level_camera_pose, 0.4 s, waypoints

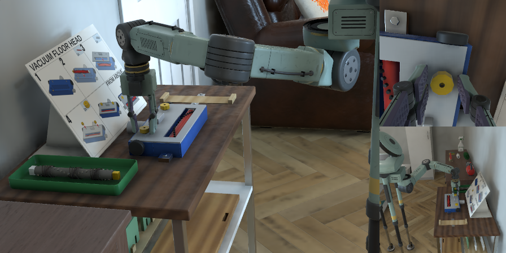R -172 627 1550, 0 100 0, -99 0 16, 36. Base. Camera 696, -3 38 92, 100 8 0
R457657637500600500401500516036 B500500500

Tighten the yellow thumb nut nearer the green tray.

R457657638500600500401500516000
